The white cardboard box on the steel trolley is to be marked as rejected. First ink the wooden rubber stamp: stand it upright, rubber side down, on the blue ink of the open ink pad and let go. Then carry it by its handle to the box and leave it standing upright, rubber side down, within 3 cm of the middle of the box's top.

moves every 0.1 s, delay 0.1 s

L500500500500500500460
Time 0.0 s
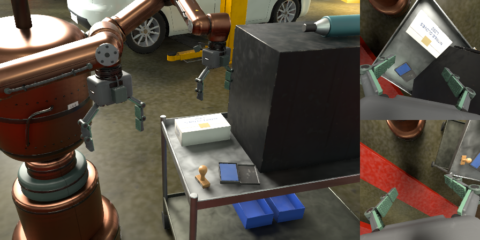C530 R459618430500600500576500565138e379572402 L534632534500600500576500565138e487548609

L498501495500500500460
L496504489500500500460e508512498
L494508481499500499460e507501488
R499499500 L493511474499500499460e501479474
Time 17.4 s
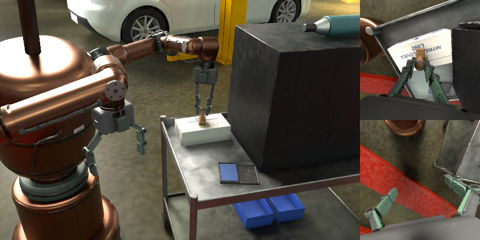C530 R459638430500600500576500565138e383594395 L525661556495598483596500472028e475613637

hold
hold
L500500500500500500540
L500500500500500500540
L500500500500500500540
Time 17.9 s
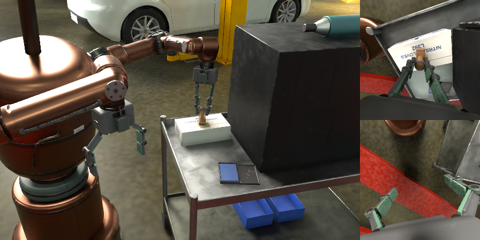C530 R459638430500600500576500565138e383594395 L525661556495598483596500472032e475613637

L500499500500500500537
hold
hold
hold
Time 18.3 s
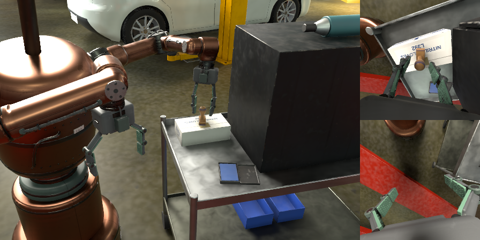C530 R459638430500600500576500565138e383594395 L525661556495598483596500472065e475613637

hold
L500497501
L500491502
L500481503
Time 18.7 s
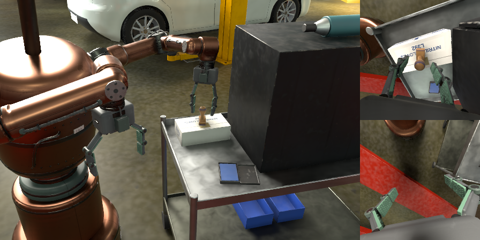C530 R459638430500600500576500565138e383594395 L525660556495598483596500472072e475613637

L501469505
L501459506
L502453508e505488496
L502453508e503480497
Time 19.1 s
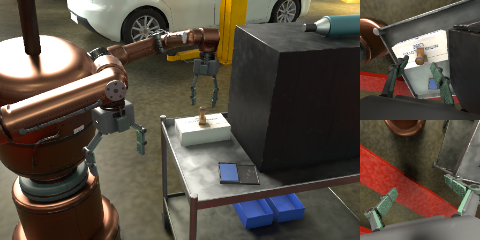C530 R459638430500600500576500565138e383594395 L526650557495598483596500472072e476612637

L502458507e503478497
L501466505e503482497
L501475504
L500484503
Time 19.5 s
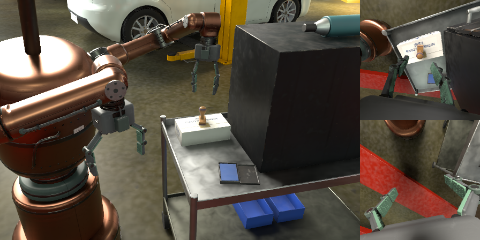C530 R459637430500600500576500565138e383594395 L526637560495598483596500472072e477606636

hold
L500496500
hold
hold
